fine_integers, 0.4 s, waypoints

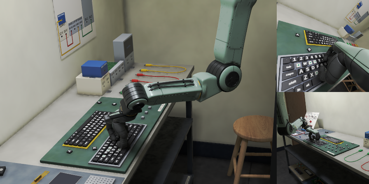R 456 249 20, 1 1 -100, 79 -62 1, 11, tips 22 35 128, 24 78 129, 8 52 89, -13 48 79. Camera -204 1417 782, 40 -83 -39, -91 -41 -7
45642,24929,1976,28225,13757,241,1070,2204,3512,12788,2355,7760,12891,772,5224,8887,-1333,4816,7916

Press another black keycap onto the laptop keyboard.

45618,24904,3940,28232,13817,36,1060,2202,3511,12899,2252,7760,13190,743,5272,8902,-1339,4883,7861
